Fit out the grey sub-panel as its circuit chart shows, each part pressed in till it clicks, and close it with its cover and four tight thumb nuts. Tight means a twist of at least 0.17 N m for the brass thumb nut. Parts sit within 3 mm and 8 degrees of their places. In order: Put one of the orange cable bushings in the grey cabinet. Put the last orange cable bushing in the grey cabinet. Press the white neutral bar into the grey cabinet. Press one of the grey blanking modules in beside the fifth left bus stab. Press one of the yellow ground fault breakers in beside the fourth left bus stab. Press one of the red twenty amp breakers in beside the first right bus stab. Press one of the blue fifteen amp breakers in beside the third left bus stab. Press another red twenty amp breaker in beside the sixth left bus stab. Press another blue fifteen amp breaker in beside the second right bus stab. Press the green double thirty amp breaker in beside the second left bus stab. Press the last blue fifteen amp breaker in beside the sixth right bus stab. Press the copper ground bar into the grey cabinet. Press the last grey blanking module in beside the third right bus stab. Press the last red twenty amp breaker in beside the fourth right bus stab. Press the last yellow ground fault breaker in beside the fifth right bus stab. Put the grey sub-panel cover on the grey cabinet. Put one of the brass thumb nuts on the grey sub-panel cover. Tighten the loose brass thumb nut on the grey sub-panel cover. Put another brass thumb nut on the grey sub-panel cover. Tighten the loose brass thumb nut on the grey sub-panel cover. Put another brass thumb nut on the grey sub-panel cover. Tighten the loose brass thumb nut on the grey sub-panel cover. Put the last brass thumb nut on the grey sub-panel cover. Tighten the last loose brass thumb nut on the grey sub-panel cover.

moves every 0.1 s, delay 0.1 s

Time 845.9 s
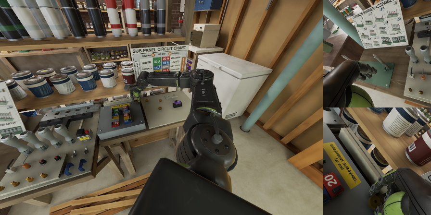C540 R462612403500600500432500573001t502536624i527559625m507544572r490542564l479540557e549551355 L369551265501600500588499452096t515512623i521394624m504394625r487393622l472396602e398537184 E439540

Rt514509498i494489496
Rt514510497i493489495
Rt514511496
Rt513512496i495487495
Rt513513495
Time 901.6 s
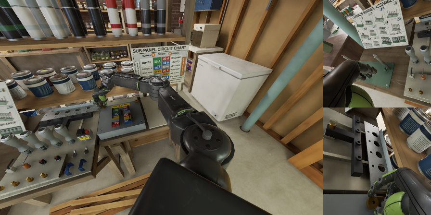C540 R411611387500600499402500521000t502536624i528558625m506545570r490542562l478541556e504559353 L370551265501600500588499452096t515512623i521394624m504394625r487393622l472396602e398537184 E439540

Rt513510498i495490496
Rt512511497i494489495
Rt513512496i494488495
Rt512513495i494487495
Rt512514495i495487495
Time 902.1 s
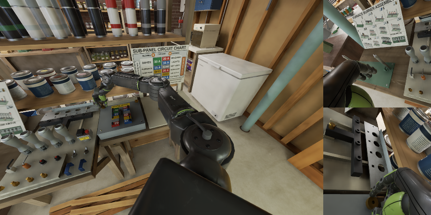C540 R411611387500600499402500520006t507532625i523561626m506545570r490542562l478541556e504559353 L370551265501600500588499452096t515512623i521394624m504394625r487393622l472396602e399537184 E439540

hold
Rt509517494i498486495
Rt503500499i497502500
Rt502497499i499505500
Rt501497500i500505500
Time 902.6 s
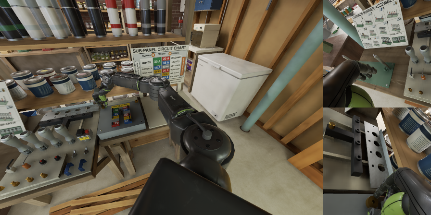C540 R411611387500600499402500521010t515529624i515563626m506545570r490542562l478541556e504559353 L370551265501600500588499452096t515512623i521394624m504394625r487393622l472396602e398537184 E439540

Rt497498500i504504500
Rt491501500i509500500
Rt486505500i513496500
Rt487507500i512493500
Rt495508499i505492499
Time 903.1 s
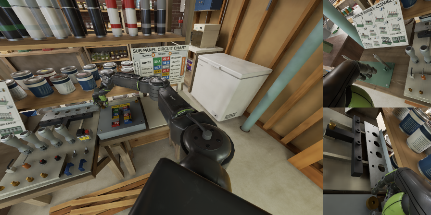C540 R411611387500600499402500521013t506528624i525567626m506545570r490542562l478541556e504559353 L370551265501600500588499452096t515512623i521394624m504394625r487393622l472396602e399537184 E439540

Rt504511499i497489498
Rt511514498i493486496
Rt513510499
Ri494489496
Rt512509498
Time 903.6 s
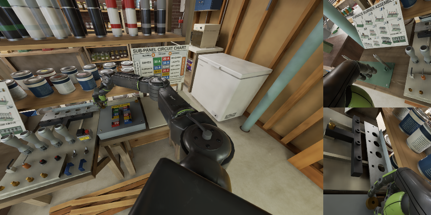C540 R411611387500600499402500521001t503536624i528559625m506545570r490542562l478541556e504559353 L370551265501600500588499452096t515512623i521394624m504394625r487393622l472396602e399537184 E439540

Rt512510497i494489495
Rt513511496i494488495
Rt513512496i494488495
Rt513513496i495487495
Rt512514495i496486495
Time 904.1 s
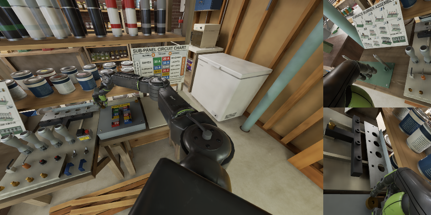C540 R411611387500600499402500521006t507532624i522562626m506545570r490542562l478541556e504559353 L370551265501600500588499452096t515512623i521394624m504394625r487393622l472396602e399537184 E439540

Rt511515495
Rt505499500i497501500
Rt503497500i499503500
Rt502496500i499505500
Rt500497500i502504500
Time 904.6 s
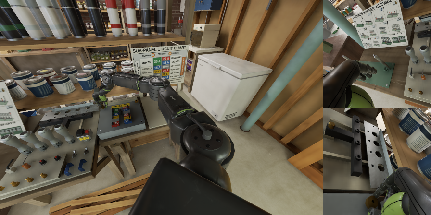C540 R411611387500600499402500521011t514529624i515565626m506545570r490542562l478541556e504559353 L370551264501600500588499452096t515512623i521394624m504394625r487393622l472396602e398537184 E439540

Rt494499500i507502500
R500499499t488503500i512497500
Rt486507500i513494500
Rt491508499i508493499
Rt500510499i500491499
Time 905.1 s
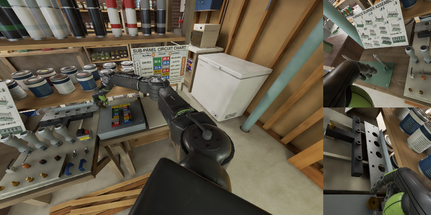C540 R411611387500600499402500520011t504529625i527565626m506545570r490542562l478541556e504559353 L370551265501600500588499452096t515512623i521394624m504394625r487393622l472396602e399537184 E439540

Rt508513498i494487497
Rt512514498i493485496
Rt513509499i495489497
Ri495490496
Rt513510497i494490495
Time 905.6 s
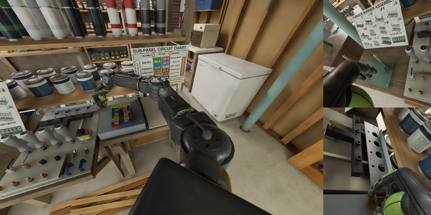C540 R411611387500600499402500521001t503536624i528558626m506545570r490542562l478541556e504559353 L370551265501600500588499452096t515512623i521394624m504394625r487393622l472396602e398537184 E439540

R501499498t513511497i494489495
Rt513512496i494488495
Rt512513495i494488495
Rt512515495i495487495
Rt511516495i496486495
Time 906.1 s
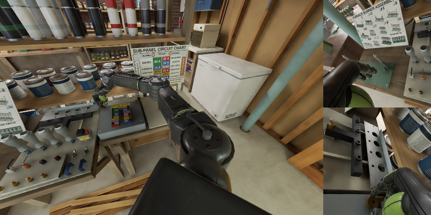C540 R411611387500600499402500520007t509531624i521562626m506545570r490542562l478541556e504559353 L370551265501600500588499452096t515512623i521394624m504394625r487393622l472396602e399537184 E439540

hold
Rt503499499i498502500
Rt501497499i500505500
Rt500496499i500505500
Rt496498500i505503500
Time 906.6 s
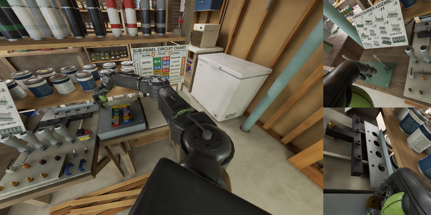C540 R411611387500600499402500521012t515528624i515565626m506545570r490542562l478541556e504559353 L370551265501600500588499452096t515512623i521394624m504394625r487393622l472396602e398537184 E439540

Rt490502500i510499500
Rt486506500i513495500
Rt488507500i511494500
Rt497509500i504492499
Rt506512499i496488498
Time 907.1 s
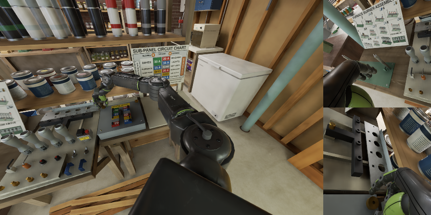C540 R411611387500600499402500520009t501530624i529564626m506545570r490542562l478541556e504559353 L370551265501600500588499452096t515512623i521394624m504394625r487393622l472396602e399537184 E439540

Rt511515498i492485496
Rt513510499i494489497
Ri495489496
Rt513509498i495489496
Rt513510497i494489495
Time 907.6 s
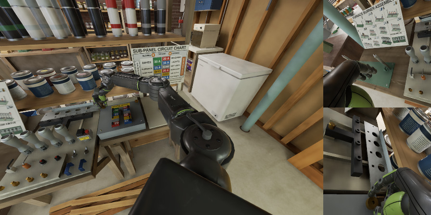C540 R411611387500600499402500521002t504535625i527559626m506545570r490542562l478541556e504559353 L370551265501600500588499452096t515512623i521394624m504394625r487393622l472396602e399537184 E439540

Rt513511496i494488495
Rt513512495i494487494
Rt513514495i495487494
Ri496486495
Ri498486495
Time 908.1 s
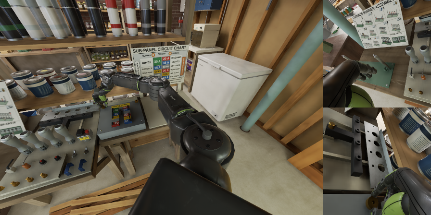C540 R411611387500600499402500521007t510531624i520562626m506545570r490542562l478541556e504559353 L370551264501600500588499452096t515512623i521394624m504394625r487393622l472396602e399537184 E439540

Rt504499500i497501500
Rt503496500i499504500
Rt502495500i499505500
Rt499497500i503504500
Rt492500499i508501500
